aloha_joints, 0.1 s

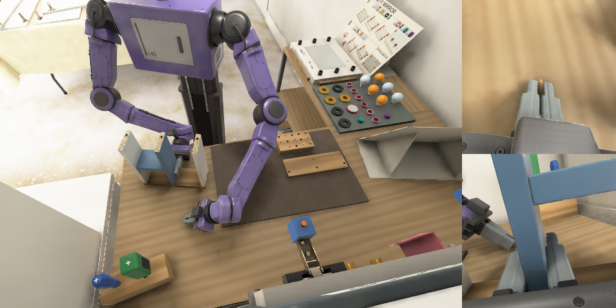R joints 41 7 72 84 -89 105 79, 452 84 67, 98 17 7, 17 -99 0, 20. L joints 47 38 122 59 86 73 77, 596 196 18, 11 -70 -71, -99 -15 0, 6. Torso joints 827. Base. Camera 794 414 799, -54 -15 -83, -24 97 -2
[0.815, 0.656, 2.129, 1.031, 1.498, 1.282, 1.337, 0.07, 0.717, 0.121, 1.263, 1.457, -1.548, 1.840, 1.372, 0.22, 0.827, 0.000, 0.000, 0.000]

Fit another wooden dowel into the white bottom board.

[0.824, 0.678, 2.129, 1.071, 1.494, 1.290, 1.365, 0.00, 0.716, 0.119, 1.260, 1.454, -1.548, 1.840, 1.374, 0.00, 0.827, 0.000, 0.000, 0.000]
